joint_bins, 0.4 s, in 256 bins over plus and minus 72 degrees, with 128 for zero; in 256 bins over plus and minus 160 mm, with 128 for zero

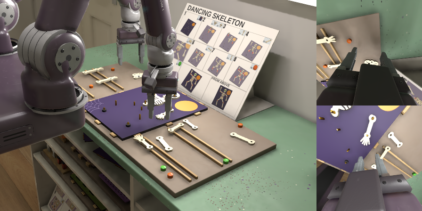R joints -11 26 28 110 0 15 -36, 385 -127 67, 1 0 -100, 73 -69 0, 36. L joints 11 57 11 67 0 45 59, 560 288 58, -1 0 -100, 94 -34 -1, 71. Torso joints 711. Base. Camera -231 -925 610, 54 71 -46, 80 -60 2

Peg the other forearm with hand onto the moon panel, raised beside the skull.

142 115 138 150 126 109 61 97 128 128 128 128 128 128 128 193 128 128 128 128
